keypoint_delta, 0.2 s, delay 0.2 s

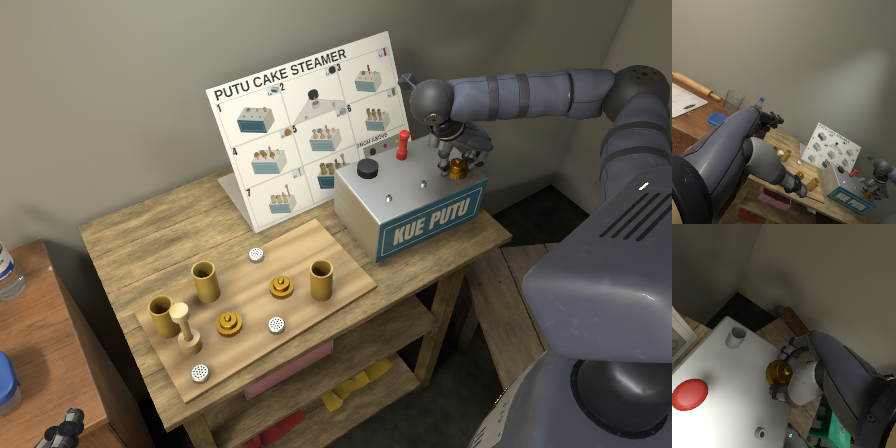R 252 724 799, 0 100 0, 89 0 46, 38, tips 15 20 124, 24 73 125, 6 73 125, -10 42 56, -22 42 51. L -160 459 148, 37 32 87, 89 15 -43, 96, tips 15 12 123, 21 -106 124, 4 -106 125, -13 -107 122, -28 -104 102. Camera 859, 1 75 66, 100 -2 0

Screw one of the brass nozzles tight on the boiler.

R500500500491500508509500492t500497500i500503500m500503500r500500500l501500500 L500499499500501501500501501
